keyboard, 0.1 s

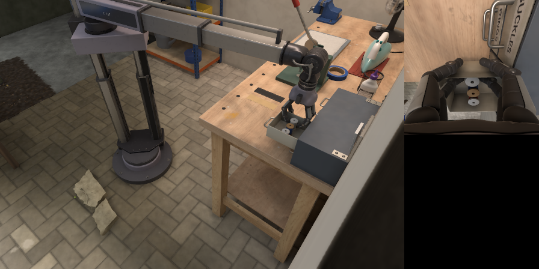R 338 711 766, -5 100 -5, 77 0 -64, 29, tips 18 -23 147, 18 22 147, -18 23 146, -18 -23 146. Camera 820, -2 71 70, 100 3 0

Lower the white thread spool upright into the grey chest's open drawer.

> r1
